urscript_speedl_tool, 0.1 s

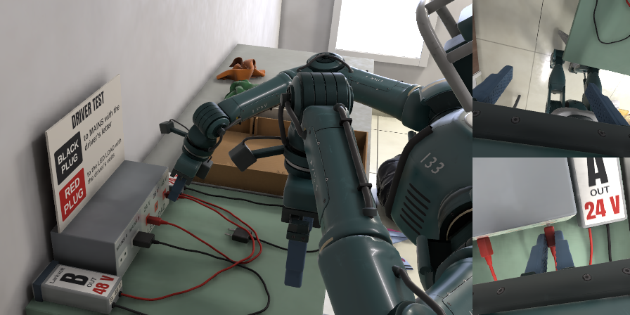R -108 678 1064, -37 92 8, 22 1 97, 13. L 104 446 579, 0 100 0, 22 0 97, 110. Base. Camera 732, 2 48 88, 100 -5 0

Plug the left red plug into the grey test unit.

speedl(in_tool([0.022, -0.004, 0.008, 0.00, 0.00, 0.00]), a=5) # right
rq_move(255) # right
speedl(in_tool([0.000, 0.000, 0.000, 0.00, 0.00, 0.00]), a=5) # left
rq_move(0) # left
set_base([0.000, 0.000, 0.00])
